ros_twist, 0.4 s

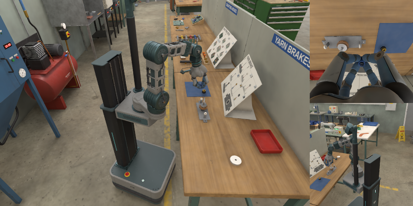R 397 205 160, 23 15 -96, 38 90 23, 14, tips 0 -15 157, 17 0 157, 0 18 158, -17 0 157. Base. Camera 561 -870 827, -34 72 -61, 92 40 -4

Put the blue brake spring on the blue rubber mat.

twist: {linear: {x: -0.105, y: 0.166, z: -0.102}, angular: {x: -0.11, y: 0.22, z: 0.01}}
gripper: {position: 0.000}
thumb: {thumb_x: 0.000, thumb_y: 0.000, thumb_z: 0.000}
index: {index_x: 0.000, index_y: 0.000, index_z: 0.000}
middle: {middle_x: 0.000, middle_y: 0.000, middle_z: 0.000}
ring: {ring_x: 0.000, ring_y: 0.000, ring_z: 0.000}
cmd_vel: {linear: {x: 0.000, y: 0.000}, angular: {z: 0.000}}
